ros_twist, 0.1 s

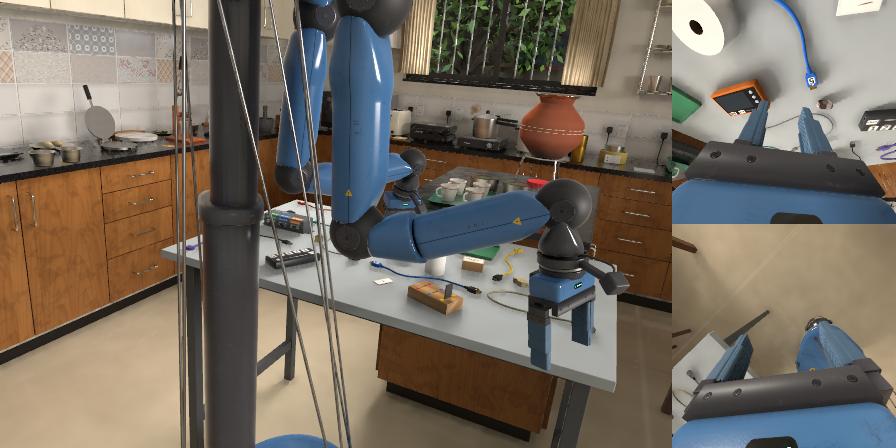R 360 -422 164, 15 -9 -98, -93 -36 -11, 94. L 353 311 105, -1 31 -95, -100 -4 0, 44. Base. Camera -158 -1014 556, 23 93 -30, 97 -23 6

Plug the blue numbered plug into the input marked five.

right_twist: {linear: {x: 0.000, y: 0.000, z: 0.000}, angular: {x: 0.00, y: 0.00, z: 0.00}}
right_gripper: {position: 0.094}
left_twist: {linear: {x: -0.055, y: -0.057, z: -0.067}, angular: {x: 0.24, y: 0.11, z: 1.10}}
left_gripper: {position: 0.044}
cmd_vel: {linear: {x: 0.000, y: 0.000}, angular: {z: 0.00}}
